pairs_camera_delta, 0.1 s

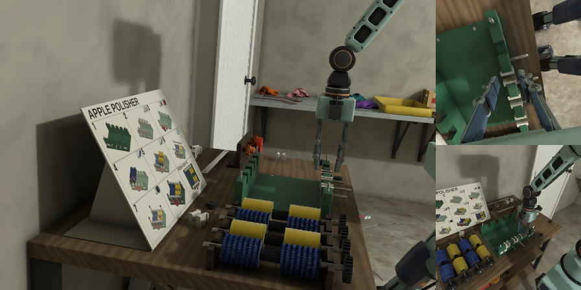R 300 49 1161, -7 97 23, 97 12 -21, 42. Base. Camera 400, 7 -97 -23

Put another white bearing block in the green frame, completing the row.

position x=+0 y=-46 z=+6 rotation rx=-0.3 ry=+3.9 rz=+0.9
